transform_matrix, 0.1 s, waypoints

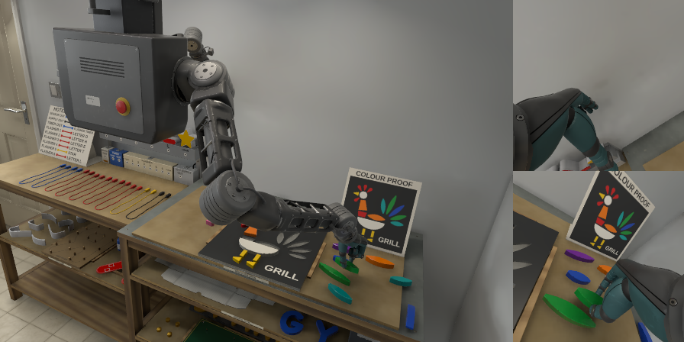R 193 -665 73, -2 -5 -100, 91 -42 1, 8, tips 15 31 124, 16 64 125, 7 44 67, -10 41 59. L 540 61 481, 0 0 -100, -100 0 0, 96, tips 15 12 123, 21 -106 124, 4 -106 125, -13 -107 122. Base. Camera -760 -721 737, 85 35 -38, 41 -91 7
right matrix: 0.418 0.908 -0.017 0.193 0.907 -0.418 -0.050 -0.665 -0.052 0.006 -0.999 0.073; gripper: 0.008; thumb: 0.015 0.031 0.124; index: 0.016 0.064 0.125; middle: 0.007 0.044 0.067; ring: -0.010 0.041 0.059
left matrix: 0.000 -1.000 -0.001 0.540 -1.000 0.000 0.000 0.061 0.000 0.001 -1.000 0.481; gripper: 0.096; thumb: 0.015 0.012 0.123; index: 0.021 -0.106 0.124; middle: 0.004 -0.106 0.125; ring: -0.013 -0.107 0.122
base: 0.000 0.000 0.000

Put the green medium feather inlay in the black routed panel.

right matrix: -0.133 0.991 0.017 0.229 0.988 0.134 -0.084 -0.563 -0.085 0.005 -0.996 0.072; gripper: 0.000; thumb: 0.017 0.046 0.119; index: 0.018 0.048 0.120; middle: 0.007 0.044 0.065; ring: -0.010 0.042 0.056
left matrix: 0.000 -1.000 0.000 0.541 -1.000 0.000 0.000 0.061 0.000 0.000 -1.000 0.481
